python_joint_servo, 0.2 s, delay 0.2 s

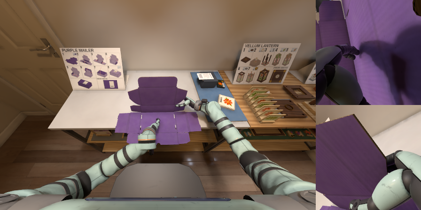R joints 24 28 -18 78 124 -56 25, 509 -108 904, -19 97 -12, 97 17 -15, 39, tips 13 14 104, 17 65 105, 3 65 105. L joints 14 14 -52 111 2 -91 28, 387 57 811, 41 48 -77, -71 70 6, 81, tips 13 31 89, 17 -110 90, 4 -111 91. Torso joints 290. Base. Head 0 49. Camera 111 0 1411, 60 0 -80, 0 -100 0
right.servo_j([0.412, 0.491, -0.315, 1.354, 2.169, -0.978, 0.434])
right.gripper.move(0.039)
right.move_thumb(0.013, 0.014, 0.104)
right.move_index(0.017, 0.065, 0.105)
right.move_middle(0.003, 0.065, 0.105)
left.servo_j([0.237, 0.251, -0.914, 1.945, 0.035, -1.595, 0.487])
left.gripper.move(0.081)
left.move_thumb(0.013, 0.031, 0.089)
left.move_index(0.017, -0.110, 0.090)
left.move_middle(0.004, -0.111, 0.091)
torso.move(0.290)
base.move(0.000, 0.000, 0.000)
head.move(0.001, 0.849)

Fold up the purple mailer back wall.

right.servo_j([0.319, 0.543, -0.333, 1.518, 2.087, -0.972, 0.398])
left.servo_j([0.194, 0.132, -0.995, 1.794, -0.262, -1.650, 0.666])
left.move_middle(0.003, -0.110, 0.091)
